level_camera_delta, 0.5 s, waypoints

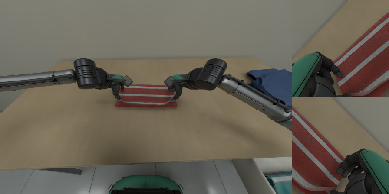R 132 341 322, -2 100 5, -19 -6 98, 33, tips 15 23 124, 21 71 125, 4 71 125, -12 72 122, -27 73 109. L -122 342 324, 0 100 6, -16 6 -98, 20, tips 15 -23 124, 15 -71 125, 7 -43 74, -10 -40 66, -21 -39 59. Base. Head 0 35. Camera 1198, 0 75 66, 100 0 0

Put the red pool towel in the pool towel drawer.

R511490479490486497509t500495500i501505500m500505500r499505500l500505500 L493491478490515502506t501505500i500495500m500500500r500500500l500500500 B500500500
